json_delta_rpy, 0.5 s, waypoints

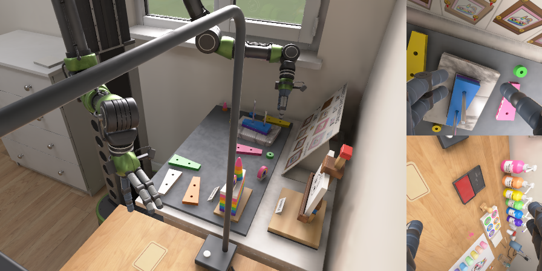R 565 -386 256, 62 -19 -76, 77 -1 64, 126, tips 0 -75 146, 12 74 147, -12 74 147. L 545 398 159, 5 -6 -100, 44 -89 8, 64, tips 0 41 145, 12 -40 146, -12 -40 146. Base. Camera 1005 -658 835, -53 61 -59, 76 65 0

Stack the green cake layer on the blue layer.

{"right": {"position": {"x": -0.1, "y": 0.1, "z": 0.1}, "index": {"index_x": 0.0, "index_y": -0.1, "index_z": 0.0}, "middle": {"middle_x": 0.0, "middle_y": -0.1, "middle_z": 0.0}}, "left": {"position": {"x": 59.9, "y": -75.4, "z": 43.2}, "rotation": {"roll": -5.3, "pitch": -1.9, "yaw": 4.0}, "thumb": {"thumb_x": 0.0, "thumb_y": -0.1, "thumb_z": 0.1}, "index": {"index_x": 0.0, "index_y": -0.4, "index_z": 0.0}, "middle": {"middle_x": 0.0, "middle_y": -0.8, "middle_z": 0.0}}, "base": {"forward": 0.1, "left": 0.0, "turn_left": 0.0}}
